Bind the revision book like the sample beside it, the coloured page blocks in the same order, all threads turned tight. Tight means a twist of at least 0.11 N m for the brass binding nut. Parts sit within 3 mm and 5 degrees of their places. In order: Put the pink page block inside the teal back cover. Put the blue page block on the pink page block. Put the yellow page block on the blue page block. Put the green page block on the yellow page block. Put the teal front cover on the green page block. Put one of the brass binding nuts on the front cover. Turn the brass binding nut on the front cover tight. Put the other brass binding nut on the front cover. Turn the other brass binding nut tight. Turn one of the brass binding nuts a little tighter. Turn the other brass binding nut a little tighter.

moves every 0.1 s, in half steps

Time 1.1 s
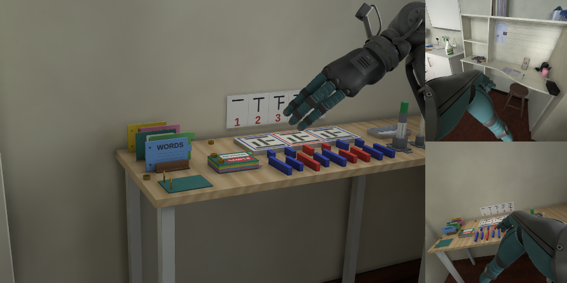C517 R638565552427568501490488599096t515488623i521606624m504606625r487607622e754582514 L541552475443577529552506585096t515512623i521394624m504394625r487393622e618588439

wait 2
Li501500500r500511501
Li502500500m501500500r500542494
Li502500500m502500500r502563467
Lr503550448
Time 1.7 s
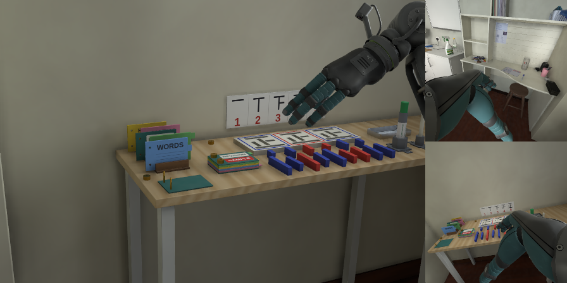C517 R638565552427568501490488599096t515488623i521606624m504606625r487607622e754582514 L541552475443577529552506585096t515512623i523395624m505394625r487424620e618588439

Lr502522457
Lr501502477
Lr500500492
Lr500499496
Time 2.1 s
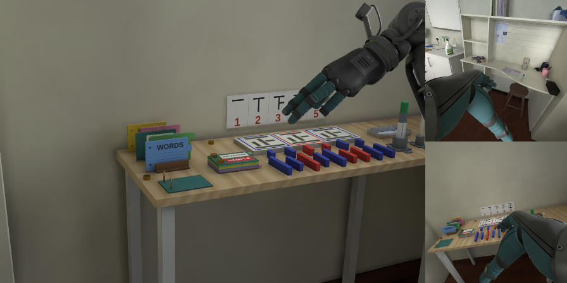C517 R638565552427568501490488599096t515488623i521606624m504606625r487607622e754582514 L541552475443577529552506585096t515512623i523394624m506394625r490460567e618588439

Lr500500499
Ri501500500r500489501
Ri502500500m501500500r500458494
Ri502500500m502500500r502437467
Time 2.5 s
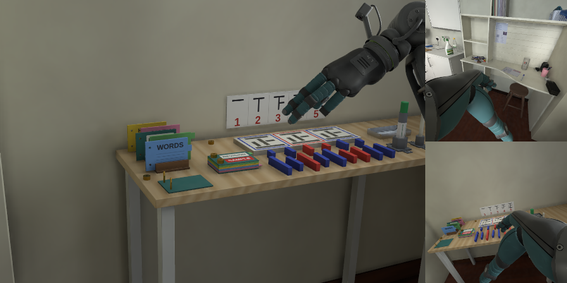C517 R638565552427568501490488599096t515488623i523605624m505606625r487575620e754582514 L541552475443577529552506585096t515512623i523394624m506394625r490460566e618588439

Rm502500500r503451448
Rr502479458
Rr501497480
Rr500499493
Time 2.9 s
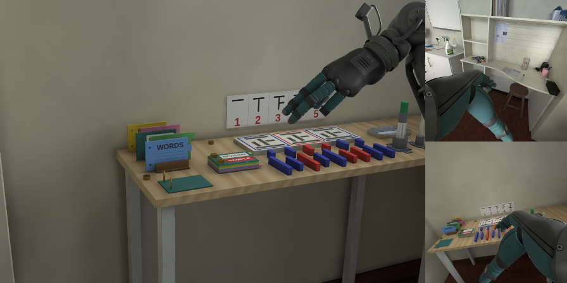C517 R638565552427568501490488599096t515488623i523606624m506606625r490540570e754582514 L541552475443577529552506585096t515512623i523394624m506394625r490460566e618588439

Rt500501500i500499500m500499500r500500495
R500498500t500512501i500485501m500488500
R500496500
R500494500t500514501i501487500m500488500
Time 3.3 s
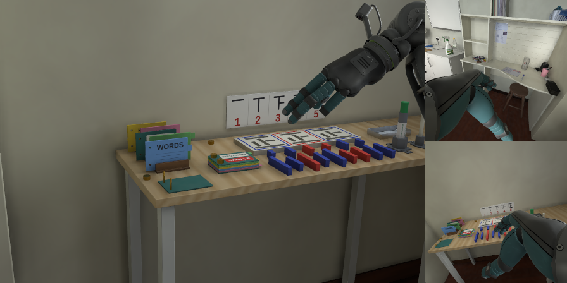C517 R638564552427568501490488599079t515499624i523591625m506595625r490540566e754582514 L541552475443577529552506585096t515512623i523394624m506394625r490460566e618588439

Rt500512500i501489500m500488500
Rt500513500i500488500m500488500
Rt500512500i500488500m500488500
Rt500511500i500488500m500488500
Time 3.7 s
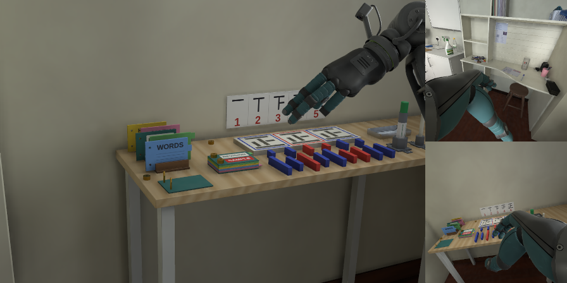C517 R638564552427568501490488599050t515514624i524577625m506580625r490540566e754582514 L541552475443577529552506585096t515512623i523394624m506394625r490460566e618588439

Rt500510500i500488500m500488500
Rt500509500i500495500m500488500 B502500503
Rt500509500i500495500m500495500 B507500510
Rt500503500i500497500m500495500 B512500519
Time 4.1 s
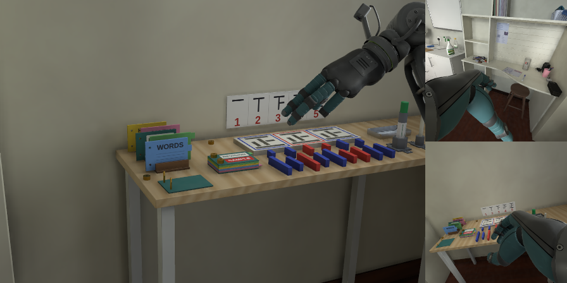C517 R636564552427568500488488599028t515525625i524567626m506568626r490540566e752582516 L540552474442577528551506586096t515512623i523394624m506394625r490460566e618588439

Rt500504500 B518499528
Rt500505499i499497499m500496499 B524499537
Rt500502500i500499500m500499500 B530498545
B535496552
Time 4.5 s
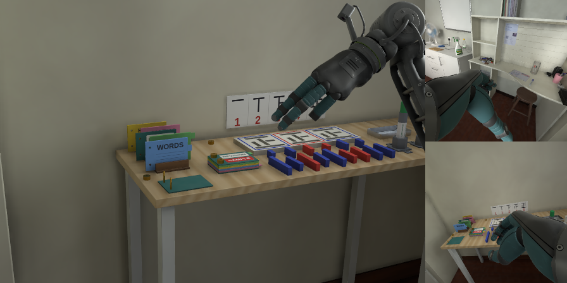C517 R619564556427568491477488596021t515529624i524565625m506565625r490540566e741582531 L533552466439577521540506591096t515512623i523394624m506394625r490460566e615588440

B540495558
B545493564
B549489569
B553485574
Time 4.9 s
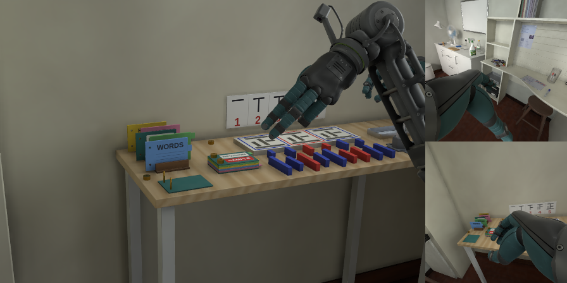C517 R593564559431568477458488590023t515528625i524565625m506565626r490540566e718582558 L526552455436577509522506597096t515512623i523394624m506394625r490460566e612588445

R501500503 B555482577
B556478580
B556473582
B555470582
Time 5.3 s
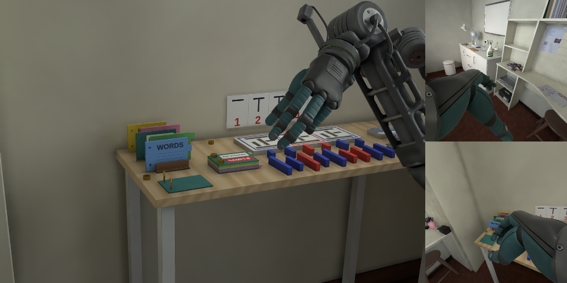C517 R565564561438568461438488577023t515528625i524565625m506565626r490540566e686582588 L525552443436577494497506600096t515512623i523394624m506394625r490460566e610588453

B553467582
B550464581
B546462579
B541462575
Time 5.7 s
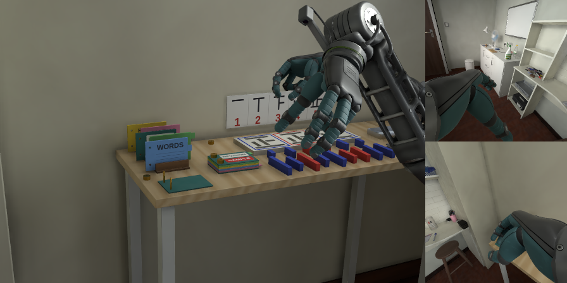C517 R543564559449568447421488560023t515528625i524565625m506565626r490540566e653582615 L533552435439577478474506596096t515512623i523394624m506394625r490460566e612588465

B536462571
B531463567
B527466562
B522469555
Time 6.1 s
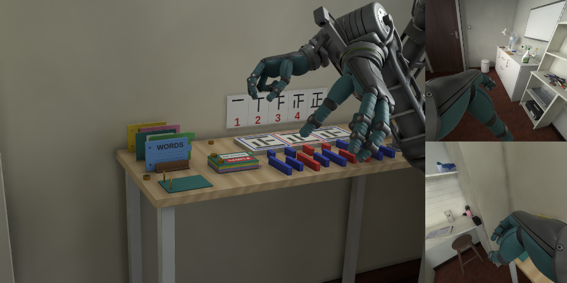C517 R531564555459568439412488545023t515528625i524565625m506565626r490540566e625582631 L543552432444577468457506590096t515512623i523394624m506394625r490460566e616588476

B517472548
B513476540
B510481532
B507486524
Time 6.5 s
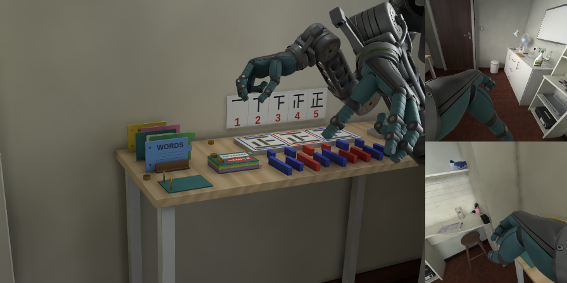C517 R525564551468568434406488533023t515528625i524565625m506565626r490540566e609582639 L554552431449577461445506583096t515512623i523394624m506394625r490460566e619588484

B504491515
B502496506
hold
hold
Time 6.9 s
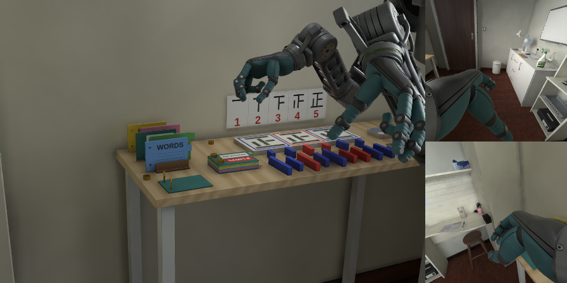C517 R524564550469568434406488531023t515528625i524565625m506565626r490540566e606582640 L555552430450577460444506582096t515512623i523394624m506394625r490460566e620588486

hold
hold
hold
hold
hold
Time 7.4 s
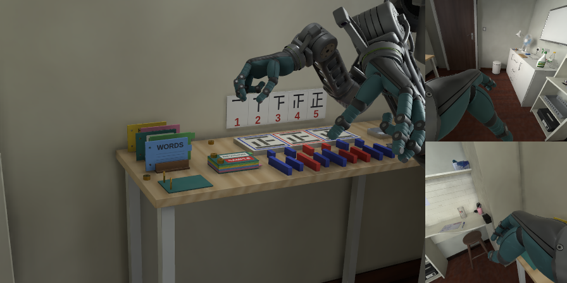C517 R525564550469568434406488531023t515528625i524565625m506565626r490540566e606582640 L555552430450577460444506582096t515512623i523394624m506394625r490460566e620588486

R494504506503502499500
R479512525506504496500e489490515
R458524552511510493500e476478534
R435530586516518488500e466466552
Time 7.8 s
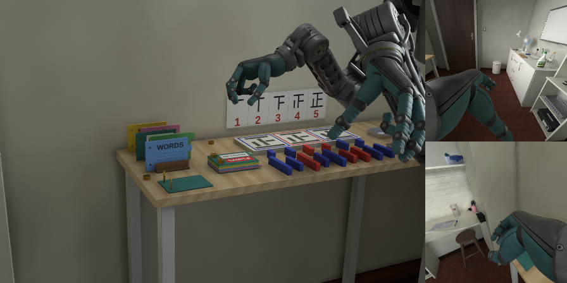C517 R518568558469573440407490536023t515528625i524565625m506565626r490540566e604579644 L555552430450577460444506582096t515512623i523394624m506394625r490460566e620588486

R412528623518526485500e458452564
R399516659518534485500e457438576
R395494691518542485500e459424583
R402468714516548484500e463414583
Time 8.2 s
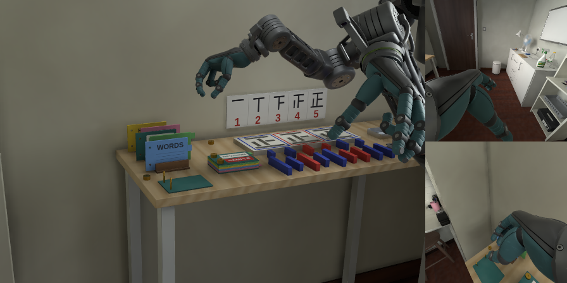C517 R497570595464584459419494558023t515528625i524565625m506565626r490540566e595566660 L555552430450577460444506582096t515512623i523394624m506394625r490460566e620588486

R415440727511552487500e472408579
R436420725505552491500e484406575
R459406712500550494500e496412566
R481406685497546497500e504422554
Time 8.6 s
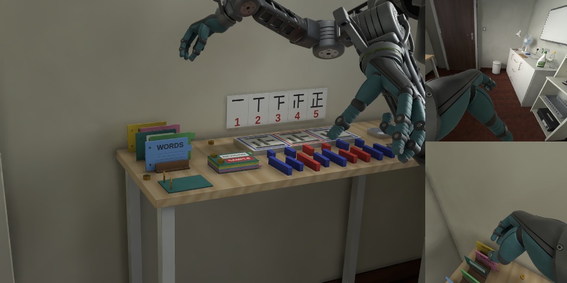C517 R485553643458587476446497584022t515528625i524565625m506565626r490540566e592547676 L555552430450577460444506582096t515512623i523394624m506394625r490460566e620588486

R495416647494538498500e508436540
R502436606496528501500e508454528
R504462560497516501500e505472516
R503484524
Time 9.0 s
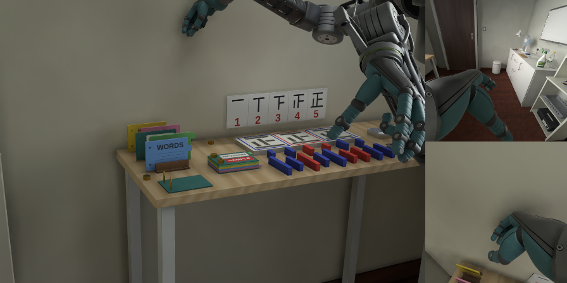C517 R485541663454587481462500592022t515528625i524565625m506565626r490540566e593536683 L555552430450577460444506582096t515512623i523394624m506394625r490460566e620588486

R501496504500502500500
R501500498
hold
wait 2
L497500501
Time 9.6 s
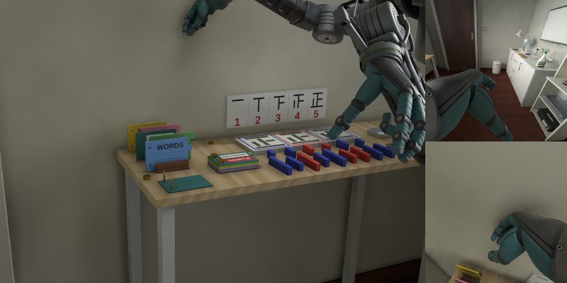C517 R485541663454587481462500593022t515528625i524565625m506565626r490540566e593536683 L555552430450577460444506582096t515512623i523394624m506394625r490460566e620588486

L490502505501504498500
L475502511501514496500
L455504521502524494500
L437504534502534492500
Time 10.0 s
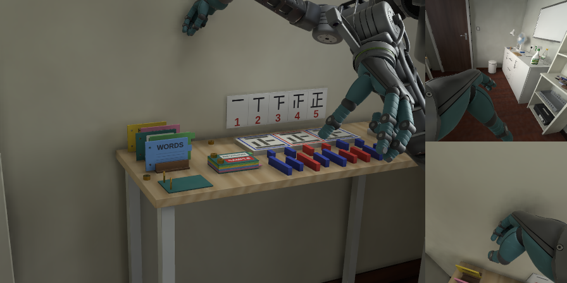C517 R485541663454587481462500593022t515528625i524565625m506565626r490540566e593536683 L550552433449578465452507587096t515512623i523394624m506394625r490460566e618588486

L418506547504544489500
L404506564502554488500
L392502581500564487500
L384500599496572486500
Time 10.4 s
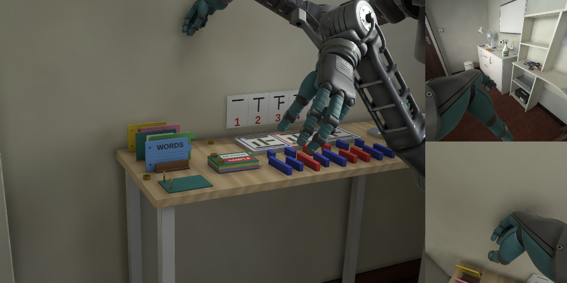C517 R485541663454587481462500593022t515528625i524565625m506565626r490540566e593536683 L530554447447584487490509599096t515512623i523394624m506394625r490460566e611586487

L380496619494580486500
L380490640490588486500
L386486659485594489500
L397482677482600492500e443472501
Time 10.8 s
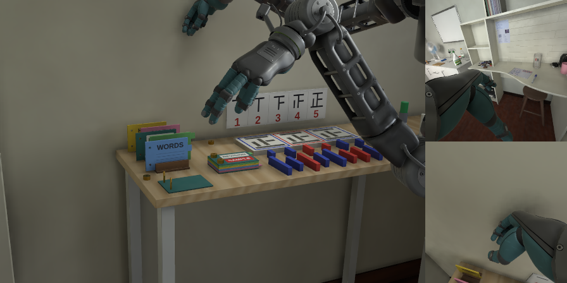C517 R485541663454587481462500593022t515528625i524565625m506565626r490540566e593536683 L505552477457589511551515585096t515512623i523394624m506394625r490460566e599582488

L414480691478604495500e441468500
L433478697475604500500e441466502
L450480700473606504500e439462506
L470482698473606506500e439456506
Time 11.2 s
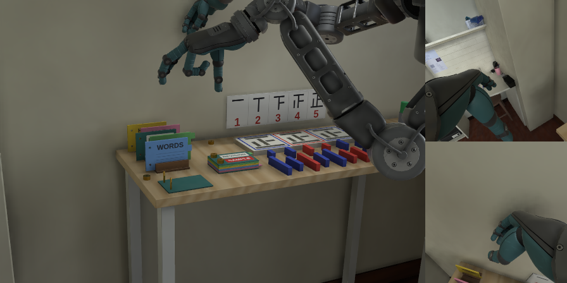C517 R485541663454587481462500593022t515528625i524565625m506565626r490540566e593536683 L490548520472594521595524521096t515512623i523394624m506394625r490460566e585574489

L489484692472604510500e442450504
L503490680472600514500e444448503
L515496664476596515500e448446504
L523502646479590514500e450444505
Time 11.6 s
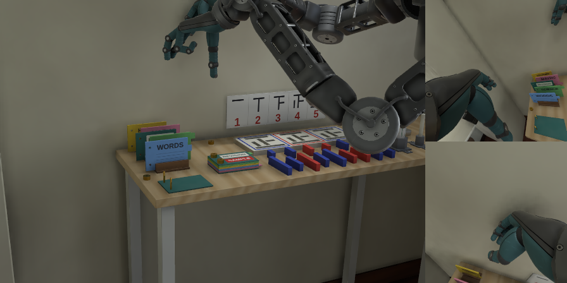C517 R485541663454587481462500593022t515528625i524565625m506565626r490540566e593536683 L490546558479596518580528447096t515512623i523394624m506394625r490460566e573562490

L526504628482582515500e453440504
L524508609484576516500e458440501
L522510589489568515500e461440502
L515510570493560515500e466442502
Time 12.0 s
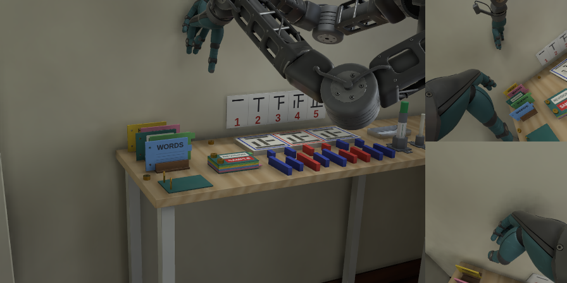C517 R485541663454587481462500593022t515528625i524565625m506565626r490540566e593536683 L495548582478596518535525410096t515512623i523394624m506394625r490460566e563549491

L508508555495552515500e468440500
L497506541498544514500e472442502
L490502530498536512500e476442503
L485500520500528513500e480448502
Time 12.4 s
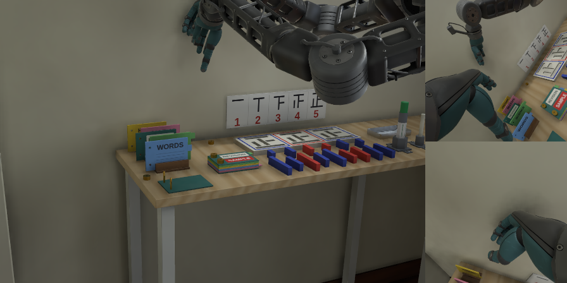C517 R485541663454587481462500593022t515528625i524565625m506565626r490540566e593536683 L495549592475594522501523403096t515512623i523394624m506394625r490460566e557536491

L477496512502522513500e485454501
L473494506502518513500e487456500
L472490502503514511500e489458501
L472490497503510511500e492464499
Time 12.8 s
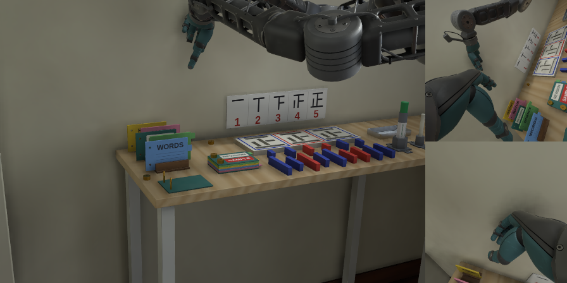C517 R485541663454587481462500593022t515528625i524565625m506565626r490540566e593536683 L490548594469591527485524404096t515512623i523394624m506394625r490460566e554526492

L472490495503506509500e494470498
L477490495502504507500e496474499
L482490496502502507500e498484499
L488494498e497488501
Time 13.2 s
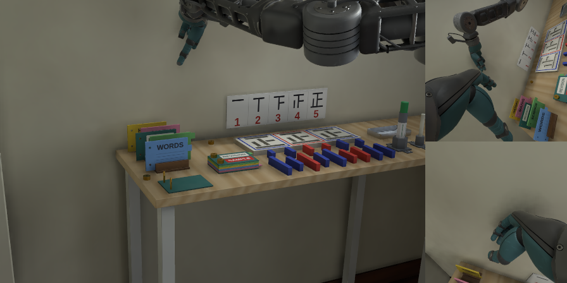C517 R485541663454587481462500593022t515528625i524565625m506565626r490540566e593536683 L484545594464588530480524405096t515512623i523394624m506394625r490460566e553521492

L492498498501500503500
hold
hold
hold
hold
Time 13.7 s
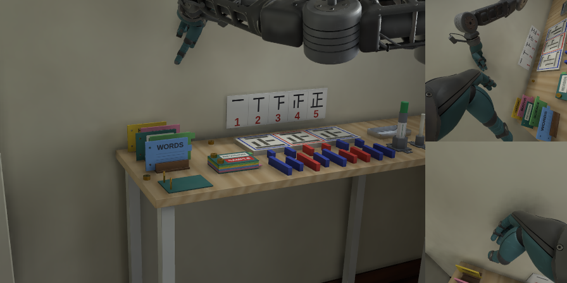C517 R485541663454587481462500593022t515528625i524565625m506565626r490540566e593536683 L483545593463588531479525405096t515512623i523394624m506394625r490460566e553520492

R500508500e500508500 L500508500e500508500
R500520500e500520500 L500520500e500518500
R500532500e500532500 L502532501e500530500
R500540500e500540500 L500540500e500540500
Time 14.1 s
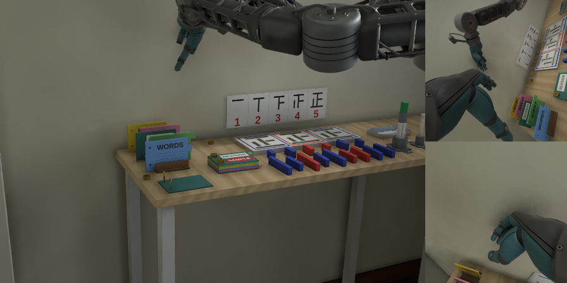C517 R485546663454587481462500593022t515528625i524565625m506565626r490540566e593540683 L483550593464588531479525405096t515512623i523394624m506394625r490460566e553524492

R500550500e502546501 L500550500e500548500
R500554500e504548501 L500554500e502550501
R500548500e502544501 L500548500e500546500
R500546500e502544501 L500544500e500544500
